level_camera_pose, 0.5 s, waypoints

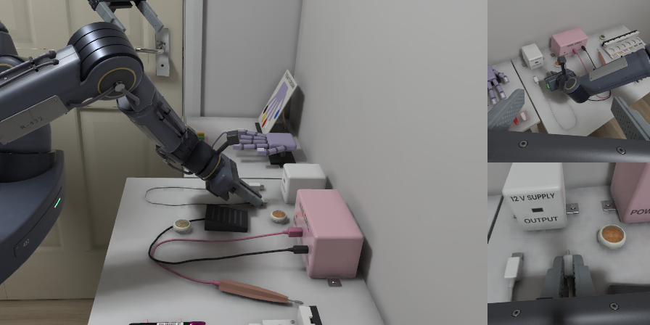R 63 555 920, 78 62 8, 10 0 -99, 12. L -209 206 1017, 67 61 -43, -50 -7 -86, 110. Camera 572, 3 45 89, 100 -6 0
R516639480578562508510500401012 L448551504567561457450493414110

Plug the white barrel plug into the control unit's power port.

R516629477579561507509499400000 L448551504567561457450493413110
